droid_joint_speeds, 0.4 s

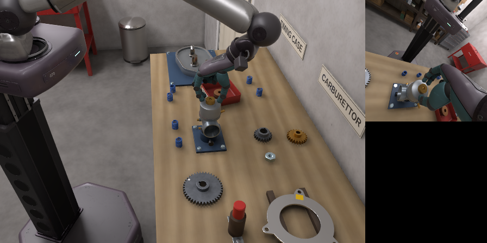R joints -32 73 -53 56 -132 -107 -11, 559 94 158, 1 1 -100, -100 4 -1, 33, tips 15 23 124, 23 71 125, 6 71 125, -10 40 66, -21 39 60. Torso joints 845. Base. Camera 714 -616 687, -24 72 -65, 95 31 -2

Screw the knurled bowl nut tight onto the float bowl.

[-0.74, 0.01, -0.41, 0.60, -0.54, 0.89, -1.93, 0.65, 0.000, 0.000, 0.000, 0.000, 0.000, 0.000, 0.000, 0.000, 0.000, 0.000, 0.000, 0.000, 0.000, 0.000, 0.000, -0.003, 0.000, 0.000, 0.000]
